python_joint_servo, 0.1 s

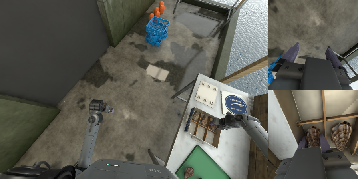R joints 15 70 -48 62 -55 -15 -84, 285 -688 27, -9 -19 -98, 40 89 -21, 44. L joints -22 1 -2 123 4 -101 -2, 304 246 109, 0 0 -100, 0 -100 0, 94. Torso joints 612. Base. Camera 216 6 870, 37 4 -93, 10 -100 0
right.servo_j([0.261, 1.228, -0.836, 1.074, -0.953, -0.256, -1.474])
right.gripper.move(0.044)
left.servo_j([-0.378, 0.024, -0.026, 2.143, 0.064, -1.765, -0.030])
left.gripper.move(0.094)
torso.move(0.612)
base.move(0.000, 0.000, 0.000)

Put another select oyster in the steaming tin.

right.servo_j([0.265, 1.226, -0.836, 1.064, -0.958, -0.246, -1.482])
right.gripper.move(0.059)
